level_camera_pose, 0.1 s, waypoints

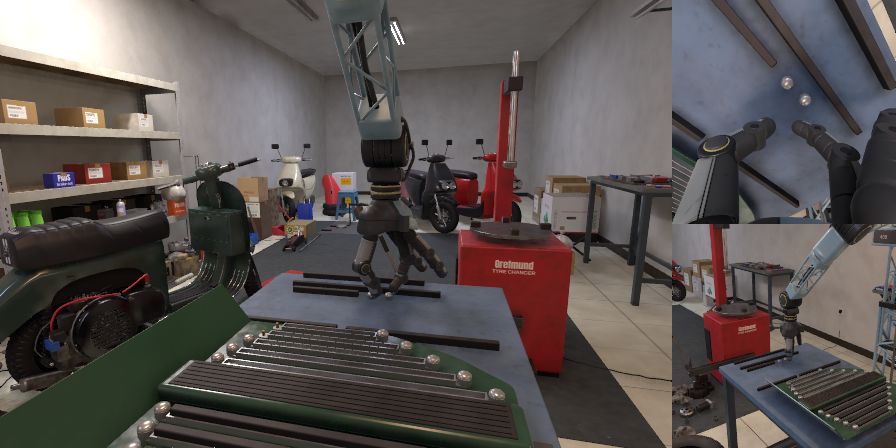R 96 274 784, 0 100 0, 87 0 49, 21, tips 0 -24 176, 30 122 159, 0 21 178, -30 124 157. Camera 1142, 0 18 98, 100 2 0
R524568446500600500587500549021t500500500i500500500m500500500r500500500

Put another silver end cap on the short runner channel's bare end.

R523568447499600500588501547022t500499500i500504496m500500501r500499501
